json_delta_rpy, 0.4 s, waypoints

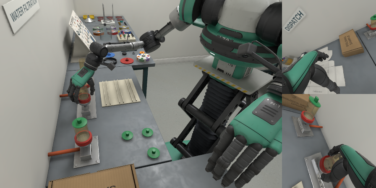R 552 -321 92, 3 -10 -99, 97 26 0, 66, tips 15 6 124, 21 87 125, 4 87 126, -13 88 122, -28 90 109. L 439 270 287, 1 0 -100, -100 0 -1, 96, tips 15 12 123, 21 -106 124, 4 -106 125, -13 -107 122, -28 -104 102. Camera 714 330 585, -48 -64 -60, -82 57 3

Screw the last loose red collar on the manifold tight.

{"right": {"position": {"x": -0.6, "y": -4.7, "z": -0.2}, "rotation": {"roll": 0.8, "pitch": -0.2, "yaw": 50.1}, "thumb": {"thumb_x": -0.1, "thumb_y": -0.5, "thumb_z": 0.0}, "index": {"index_x": 0.0, "index_y": 0.1, "index_z": 0.0}, "middle": {"middle_x": 0.0, "middle_y": 0.2, "middle_z": 0.0}, "ring": {"ring_x": 0.0, "ring_y": 0.2, "ring_z": 0.0}, "little": {"little_x": 0.0, "little_y": 0.0, "little_z": 0.3}}, "left": {"position": {"x": 0.7, "y": 0.2, "z": -0.4}}}
